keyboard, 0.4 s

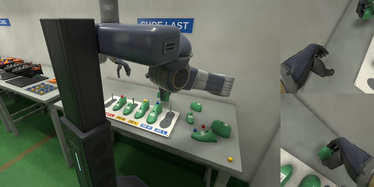R 155 476 908, 0 100 0, 35 0 94, 36, tips 16 21 124, 21 72 125, 4 72 125, -12 68 122, -28 68 109. L -127 390 1092, 0 100 0, -88 0 -48, 60, tips 15 -9 125, 21 -84 125, 4 -84 125, -12 -85 122, -28 -87 109. Base. Camera 545, 0 45 89, 100 0 0

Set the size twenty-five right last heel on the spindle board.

R> a51 r52 s10 q24 x15 thumb -1 -4 2 index 0 2 1 middle 0 2 0
